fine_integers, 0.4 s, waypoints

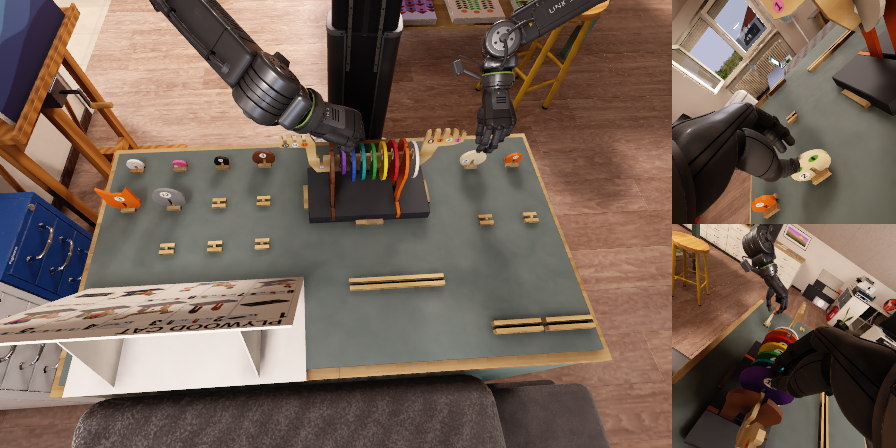R 501 -58 207, -23 4 -97, -5 100 5, 1, tips 12 33 105, 21 46 106, 5 47 105, -9 35 47, -18 35 43. L 398 248 87, 18 2 -98, -98 -9 -19, 16, tips 13 -25 105, 20 -53 106, 5 -53 106, -8 -34 55, -19 -34 49. Base. Camera 931 -64 710, -46 0 -89, -3 100 1
50116,-5845,20676,845,-29094,-702,120,1238,3303,10484,2092,4645,10555,523,4721,10494,-882,3538,4687,-1826,3488,4262,39801,24804,8708,-22132,20213,-1879,1550,1253,-2513,10465,2009,-5338,10556,490,-5307,10554,-848,-3388,5532,-1851,-3357,4933,0,0,0

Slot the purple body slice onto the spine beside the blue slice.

50133,-5848,19474,919,-29109,-789,0,1419,4754,9953,1829,3916,10327,470,4039,10144,-902,3557,4668,-1787,3490,4252,39793,24800,8710,-22060,20243,-1885,1561,1257,-2572,10466,2013,-5343,10555,487,-5289,10551,-849,-3385,5507,-1838,-3370,4910,-17,11,3
